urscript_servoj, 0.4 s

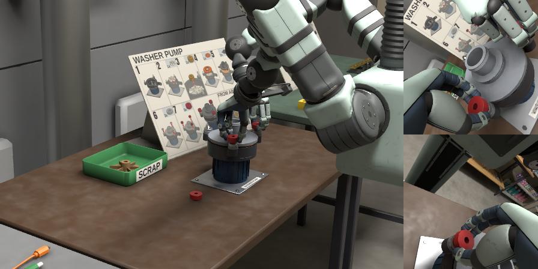R joints 134 16 42 99 16 -68 -128, 393 -54 136, -1 -2 -100, -82 57 -1, 22, tips 12 22 104, 20 57 105, 5 57 105, -8 34 50. L joints 151 22 52 139 44 7 3, 393 71 137, -1 0 -100, -95 31 1, 21, tips 15 -22 104, 20 -56 105, 5 -57 106, -9 -34 51. Torso joints 657. Base. Camera -331 1405 643, 49 -81 -32, -85 -53 3
servoj([2.3418, 0.2733, 0.7351, 1.7232, 0.2805, -1.1849, -2.2389]) # right
rq_move(185) # right
set_thumb([0.012, 0.022, 0.104]) # right
set_index([0.020, 0.057, 0.105]) # right
set_middle([0.005, 0.057, 0.105]) # right
set_ring([-0.008, 0.034, 0.050]) # right
servoj([2.6286, 0.3802, 0.9102, 2.4331, 0.7688, 0.1219, 0.0551]) # left
rq_move(187) # left
set_thumb([0.015, -0.022, 0.104]) # left
set_index([0.020, -0.056, 0.105]) # left
set_middle([0.005, -0.057, 0.106]) # left
set_ring([-0.009, -0.034, 0.051]) # left
set_torso([0.657])
set_base([0.000, 0.000, 0.0000])

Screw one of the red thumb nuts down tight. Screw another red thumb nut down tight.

servoj([2.3813, 0.5924, 0.8374, 2.0483, 0.3458, -0.6050, -1.5509]) # right
rq_move(232) # right
set_thumb([0.015, 0.037, 0.100]) # right
set_index([0.019, 0.050, 0.103]) # right
set_middle([0.005, 0.050, 0.103]) # right
set_ring([-0.008, 0.035, 0.047]) # right
servoj([2.4896, 0.7102, 0.8263, 2.2785, 0.4541, -0.2088, -1.0796]) # left
rq_move(234) # left
set_thumb([0.014, -0.036, 0.100]) # left
set_index([0.019, -0.049, 0.103]) # left
set_middle([0.005, -0.049, 0.102]) # left
set_ring([-0.009, -0.035, 0.049]) # left
set_base([0.000, 0.000, -0.0001])
